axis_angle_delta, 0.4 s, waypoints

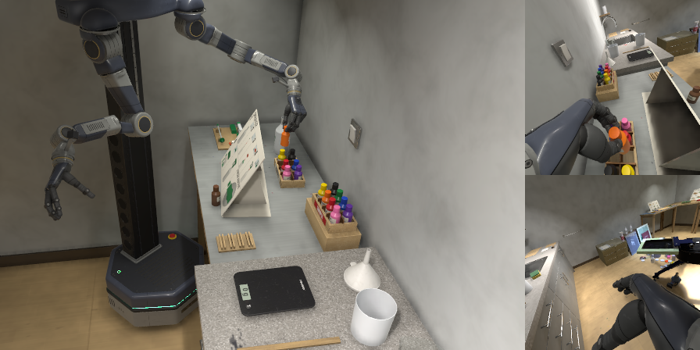R 358 -560 241, 76 7 -64, 9 -100 0, 96, tips 15 -12 123, 21 106 124, 4 106 125, -13 107 122, -28 104 102. L 510 343 222, -12 -34 -93, -91 40 -4, 15, tips 15 -31 124, 24 -61 125, 6 -61 125, -10 -43 56, -22 -42 51. Base. Camera 1420 -1107 1067, -48 69 -54, 79 61 6

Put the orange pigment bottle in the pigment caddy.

right position: 0.0 0.0 0.0; rotation: 0.75 0.66 0.04 0.1; thumb: 0.0 0.0 0.0
left position: 0.8 -0.3 -8.2; rotation: 0.10 0.02 0.99 23.9; gripper: 0.0; thumb: 0.1 -1.4 -0.4; index: -0.1 0.7 -0.2; middle: 0.0 0.7 -0.3; ring: -0.1 0.0 0.1; little: 0.1 0.1 0.1
base: 0.0 0.0 0.0
